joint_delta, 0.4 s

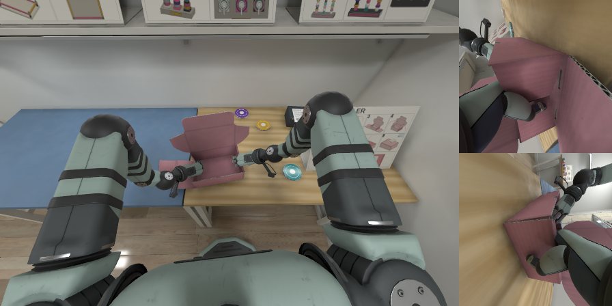R joints 109 5 -6 99 -50 8 -108, 504 -102 35, 47 10 -88, -8 99 7, 3, tips 15 38 101, 22 53 104, 4 54 105, -10 56 102. L joints 104 1 -9 107 -57 36 -124, 506 110 28, 71 3 -71, -6 100 -2, 0, tips 15 -35 103, 18 -45 106, 5 -42 105, -11 -39 101. Torso joints 772. Base. Head -6 55. Camera 127 -7 675, 57 -6 -82, -10 -99 0

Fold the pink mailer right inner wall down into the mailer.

R443568500422400404471497t500515493i495485494m500490495r500496499 L496501501496498498500500t503465477i497525485m499511493r501502499 B500500500
